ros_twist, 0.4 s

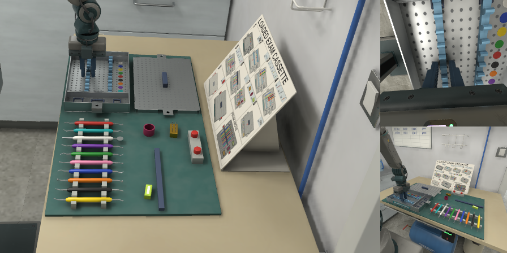R 432 222 29, 0 1 -100, 100 -2 0, 20. Base. Camera 493 -1229 949, 16 78 -61, 99 -12 10

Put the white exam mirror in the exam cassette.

twist: {linear: {x: 0.004, y: -0.017, z: 0.079}, angular: {x: 0.00, y: 0.00, z: -0.07}}
gripper: {position: 0.020}
cmd_vel: {linear: {x: 0.000, y: 0.000}, angular: {z: 0.000}}
